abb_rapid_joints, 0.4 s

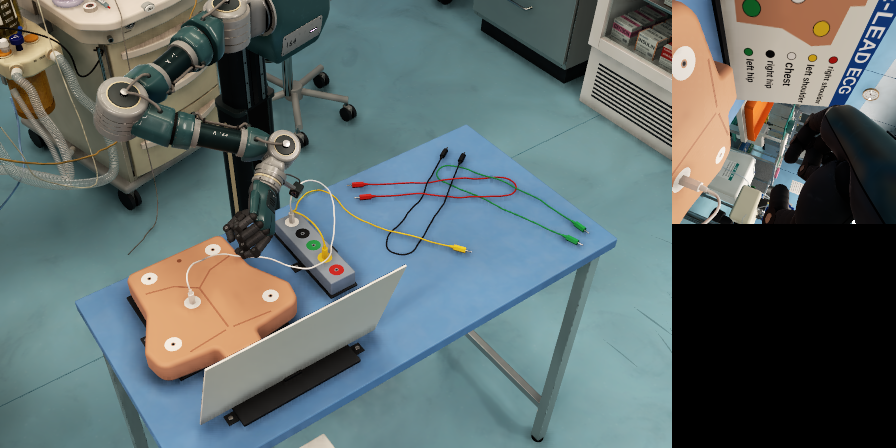R joints 84 84 -109 127 15 -105 45, 377 -494 186, -32 -83 -46, 94 -35 -2, 12, tips 17 28 107, 17 66 108, 6 43 74, -10 41 66, -22 40 59. Torso joints 766. Base. Camera 1288 -1212 1340, -48 54 -69, 76 66 -1
MoveAbsJ [84.1,83.6,-109.1,126.7,14.6,-105.3,45.5], vmax, fine, tool0;
g_MoveTo 11.7;
Set_thumb [17.2,28.1,106.7];
Set_index [17.3,66.1,108.1];
Set_middle [6.4,43.5,74.0];
Set_ring [-10.1,40.6,65.8];
Set_little [-22.0,39.7,58.9];
Set_torso [765.6];
Set_base [0.0,0.0,0.0];

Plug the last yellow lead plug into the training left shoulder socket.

MoveAbsJ [91.6,74.5,-103.4,128.5,33.0,-104.4,52.2], vmax, fine, tool0;
g_MoveTo 12.1;
Set_thumb [17.3,28.1,106.7];
Set_index [17.1,66.4,108.0];
Set_middle [6.3,43.6,74.3];
Set_ring [-10.1,40.5,65.6];
Set_little [-20.9,38.7,60.0];
